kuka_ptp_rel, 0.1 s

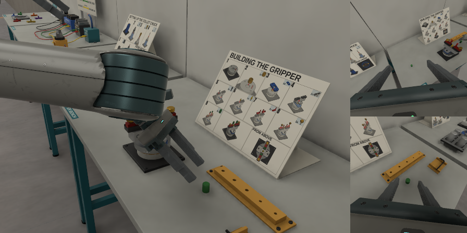R joints 88 45 -115 118 -140 96 132, 620 -367 866, 46 -54 -71, -76 -65 0, 66. L joints 53 71 -8 144 -94 93 40, 481 331 1194, 71 -24 -66, -36 -93 -4, 128. Torso joints 701. Base. Camera 229 -941 1353, 45 78 -43, 87 -50 0

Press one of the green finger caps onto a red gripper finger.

R: PTP_REL {A1 -0.49, A2 0.01, A3 -0.17, A4 -0.97, A5 -0.51, A6 -0.82, A7 -0.31}
R: GRIP(44.1)
